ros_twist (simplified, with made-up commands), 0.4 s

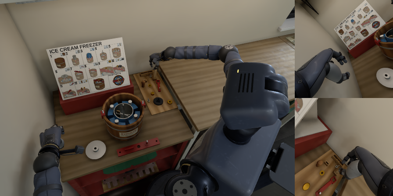R 653 -417 182, 6 -1 -100, 97 -22 6, 7, tips 15 31 124, 16 62 125, 6 43 74, -10 40 66, -22 39 59. L 589 314 296, 29 -18 -94, -80 49 -34, 32, tips 14 -24 124, 24 -70 125, 6 -71 125, -10 -40 66, -21 -39 60. Base. Camera 105 395 1063, 36 -51 -78, -77 -64 6

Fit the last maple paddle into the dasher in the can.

right_twist: {linear: {x: 0.019, y: -0.109, z: -0.050}, angular: {x: 0.01, y: 0.00, z: -0.62}}
right_gripper: {position: 0.007}
right_thumb: {thumb_x: 0.000, thumb_y: 0.000, thumb_z: 0.000}
right_index: {index_x: 0.000, index_y: 0.000, index_z: 0.000}
right_middle: {middle_x: 0.000, middle_y: 0.000, middle_z: 0.000}
right_ring: {ring_x: 0.000, ring_y: 0.000, ring_z: 0.000}
right_little: {little_x: 0.000, little_y: 0.000, little_z: 0.000}
left_twist: {linear: {x: 0.000, y: 0.000, z: 0.000}, angular: {x: 0.00, y: 0.00, z: 0.00}}
left_gripper: {position: 0.032}
left_thumb: {thumb_x: 0.000, thumb_y: 0.000, thumb_z: 0.000}
left_index: {index_x: 0.000, index_y: 0.000, index_z: 0.000}
left_middle: {middle_x: 0.000, middle_y: 0.000, middle_z: 0.000}
left_ring: {ring_x: 0.000, ring_y: 0.000, ring_z: 0.000}
left_little: {little_x: 0.000, little_y: 0.000, little_z: 0.000}
cmd_vel: {linear: {x: 0.000, y: 0.000}, angular: {z: 0.000}}
